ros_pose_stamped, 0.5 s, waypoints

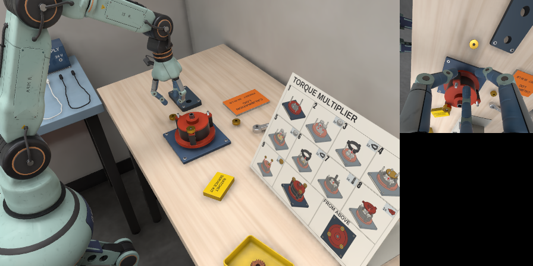R 428 104 120, 1 -1 -100, 99 -16 1, 38, tips 0 -27 147, 24 14 147, -23 14 147. Base. Camera 122 -908 791, 27 74 -62, 89 -44 -14
pose: {position: {x: 0.4275, y: 0.1043, z: 0.1203}, orientation: {x: 0.760, y: 0.650, z: -0.001, w: 0.007}}
gripper: {position: 0.0381}
thumb: {thumb_x: 0.0000, thumb_y: -0.0271, thumb_z: 0.1468}
index: {index_x: 0.0236, index_y: 0.0135, index_z: 0.1471}
middle: {middle_x: -0.0230, middle_y: 0.0138, middle_z: 0.1468}
base: {forward: 0.0000, left: 0.0000, turn_left: 0.000}

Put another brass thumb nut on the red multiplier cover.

pose: {position: {x: 0.4312, y: 0.1602, z: 0.0551}, orientation: {x: 0.499, y: 0.867, z: 0.002, w: 0.004}}
gripper: {position: 0.0379}
thumb: {thumb_x: 0.0000, thumb_y: -0.0275, thumb_z: 0.1468}
index: {index_x: 0.0237, index_y: 0.0137, index_z: 0.1470}
middle: {middle_x: -0.0232, middle_y: 0.0140, middle_z: 0.1468}
